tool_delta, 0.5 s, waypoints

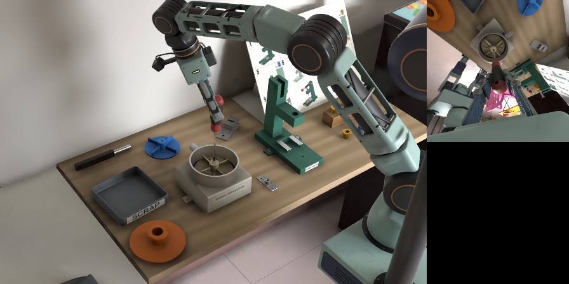R 33 902 1258, 37 93 7, -18 0 98, 32. Base. Camera 1949, 2 63 78, 100 -3 0

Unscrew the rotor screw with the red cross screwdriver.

R501498502462499402469 B500500500
